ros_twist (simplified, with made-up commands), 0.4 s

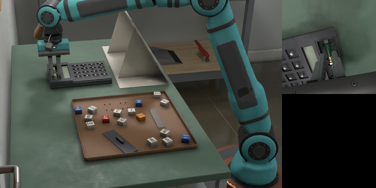R 790 -255 47, 0 0 -100, 100 3 0, 14. Base. Camera 821 1364 791, -19 -86 -46, -98 21 2

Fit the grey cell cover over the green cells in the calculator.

twist: {linear: {x: -0.008, y: 0.013, z: 0.047}, angular: {x: 0.00, y: 0.00, z: 0.01}}
gripper: {position: 0.017}
cmd_vel: {linear: {x: 0.000, y: 0.000}, angular: {z: 0.000}}
